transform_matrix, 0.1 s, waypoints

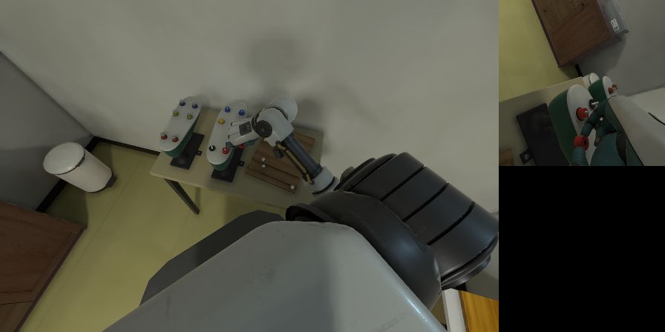R 400 -235 201, 29 -12 -95, 39 92 0, 7, tips 18 31 107, 18 61 108, 7 45 63, -11 43 56, -22 42 51. Base. Head -33 61. Camera 45 -41 785, 40 -26 -88, -54 -84 0
matrix: -0.875 0.386 0.292 0.400 0.366 0.923 -0.121 -0.235 -0.316 0.001 -0.949 0.201; gripper: 0.007; thumb: 0.018 0.031 0.107; index: 0.018 0.061 0.108; middle: 0.007 0.045 0.063; ring: -0.011 0.043 0.056; little: -0.022 0.042 0.051
base: 0.000 0.000 0.000
head: -0.576 1.067

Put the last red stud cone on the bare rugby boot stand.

matrix: -0.893 0.341 0.294 0.419 0.325 0.940 -0.104 -0.206 -0.312 0.003 -0.950 0.215; gripper: 0.000; thumb: 0.018 0.036 0.104; index: 0.019 0.054 0.105; little: -0.021 0.041 0.052
head: -0.572 1.066
